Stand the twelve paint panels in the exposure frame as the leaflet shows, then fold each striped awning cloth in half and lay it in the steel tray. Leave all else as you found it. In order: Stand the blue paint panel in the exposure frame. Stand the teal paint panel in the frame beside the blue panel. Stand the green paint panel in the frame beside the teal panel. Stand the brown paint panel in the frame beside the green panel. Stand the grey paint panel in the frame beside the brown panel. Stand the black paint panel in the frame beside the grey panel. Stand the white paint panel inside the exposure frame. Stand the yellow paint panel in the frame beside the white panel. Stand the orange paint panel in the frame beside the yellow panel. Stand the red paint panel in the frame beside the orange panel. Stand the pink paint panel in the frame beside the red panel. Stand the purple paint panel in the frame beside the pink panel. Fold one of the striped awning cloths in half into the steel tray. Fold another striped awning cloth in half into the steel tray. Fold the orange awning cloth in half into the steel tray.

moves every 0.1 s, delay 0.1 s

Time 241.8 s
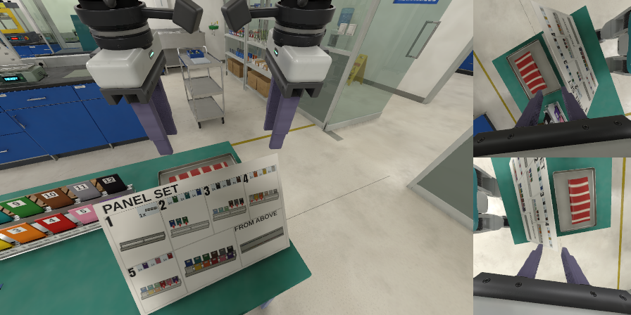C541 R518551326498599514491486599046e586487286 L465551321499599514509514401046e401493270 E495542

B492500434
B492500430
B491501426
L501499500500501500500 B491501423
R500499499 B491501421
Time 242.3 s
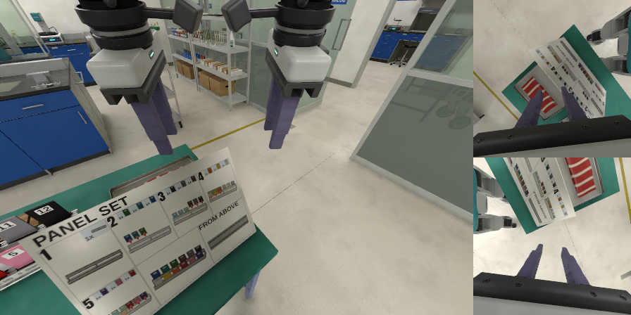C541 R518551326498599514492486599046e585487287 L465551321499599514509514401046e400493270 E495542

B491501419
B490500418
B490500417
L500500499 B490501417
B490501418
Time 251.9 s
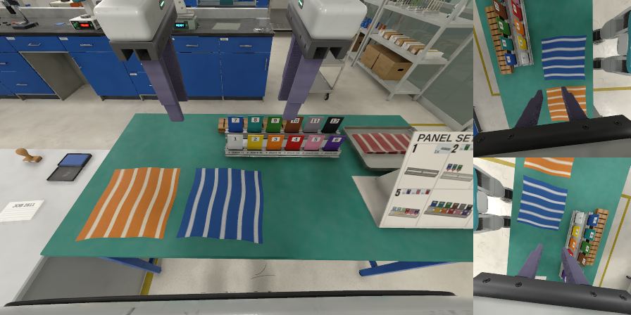C550 R525548326499599514499486599046e591484279 L471548325500599514502514401046e406490281 E499551

hold
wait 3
R500501500 L500501500
R499507498 L499508499
R498516497499501500500 L497516498499501500500
R496524495498501500500 L496524497498502500500
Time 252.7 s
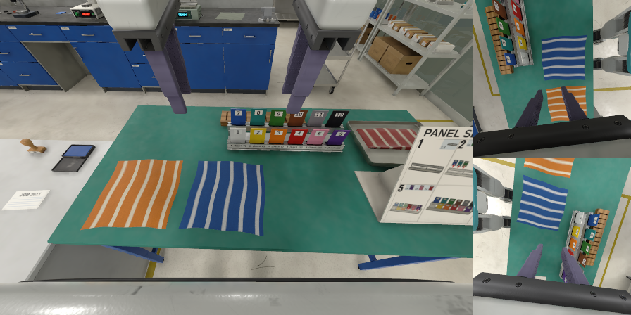C551 R526549326499599514500486599046e591484279 L472549326500599514501514401046e406490282 E500552

R495531494497501500500 L495531497497502500500
R495536492497502500500 L495535497497502500500
R495538492497502500500e497508509 L495538496497502500500
R494538492497502500500 L494539495497502500500
R494538492497502500500 L494539495497502500500e494514505
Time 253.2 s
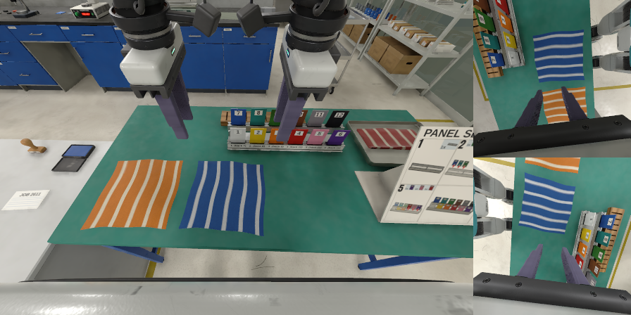C551 R524566322500600509503491600046e590489283 L470566324500600509497509400046e402497285 E500552

R494539492497502501500 L494539496497502500500e496514505
R495539491497502501500 L494538496497502500500e495516505
R495538492497502500500 L495538495497502500500e497517506
R494538492497502500500 L495539496497502500500e498517507
R495539493 L495539497497502500500
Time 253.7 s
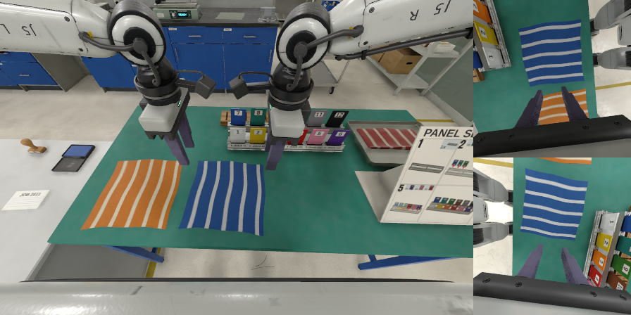C551 R521588318500600503507497600046e587496290 L466588321500600503493503400046e399506288 E500552

R497539496499501501500 L496539497
R498539497 L498540498
R498539498 L500539499500500500500
R500540499500500500500e488519511 L500539500
R500539500e489518510 L500539500500500500500
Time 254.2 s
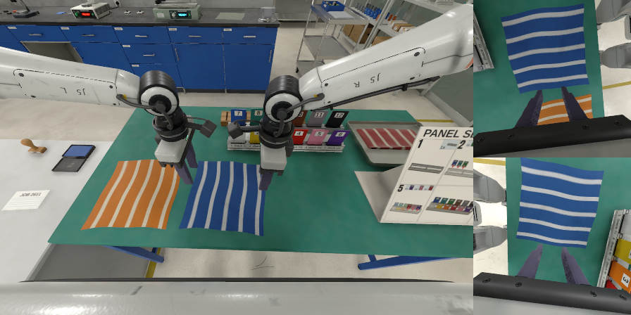C551 R519610315500600500509500600046e582506297 L465610320500600500491500400046e400517293 E500552

R500537501e491519509 L499537500
R500533500500500500500e496524508 L499533500
R500526500e502525506 L500526500
R500519500e502519504 L500519501
R501510500 L500510500
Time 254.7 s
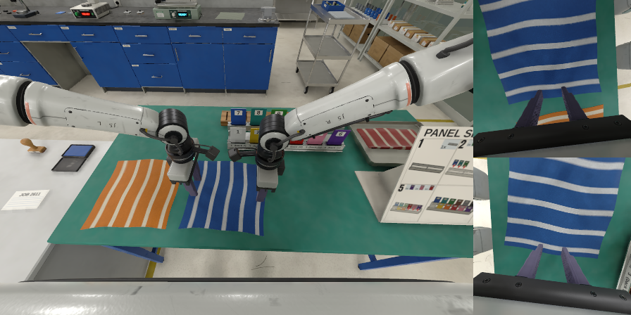C551 R519629315500600500509500600046e578517302 L465629320500600500492500400046e403526296 E500552

hold
R500500501
L500500500
R500500500
R500501499 L500501500
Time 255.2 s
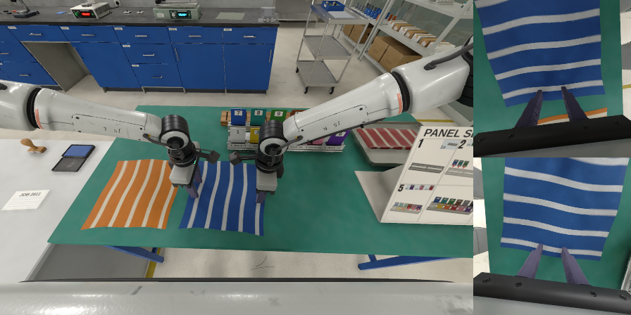C551 R519631315500600500509500600046e578520303 L465631320500600500492500400046e403528297 E500552

R500503500 L500502500
R500504500 L500503500
R500504500 L500504500
R500503500 L500504500
R500502500500500500496 L500503500500500500496
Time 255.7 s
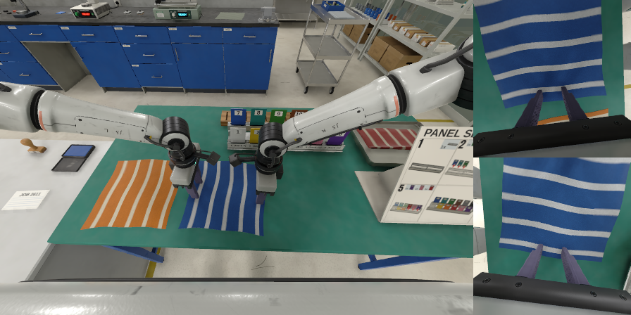C551 R519633315500600500509500600046e578521303 L465633320500600500492500400046e403528297 E500552

R500502500 L500503500
R500502500 L500504500
R500503500
hold
R500503500500500500497
